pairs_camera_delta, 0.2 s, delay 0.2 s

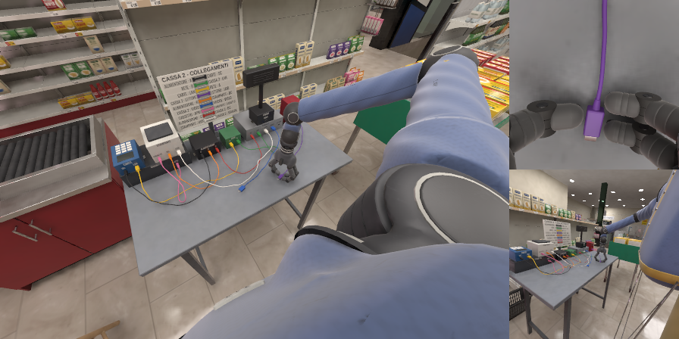R 141 36 988, -4 69 72, 81 44 -38, 19, tips 0 -22 158, 15 19 159, -15 21 160. Base. Head -36 50. Camera 783, 0 -64 -77

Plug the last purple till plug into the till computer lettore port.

position x=+0 y=+1 z=+1 rotation rx=-0.1 ry=+0.0 rz=+0.0 grip=-8 thumb thumb_x=+0 thumb_y=+4 thumb_z=+0 index index_x=+0 index_y=-2 index_z=+1 middle middle_x=+0 middle_y=-6 middle_z=+0 | base forward=+0 left=+0 turn_left=+0.0
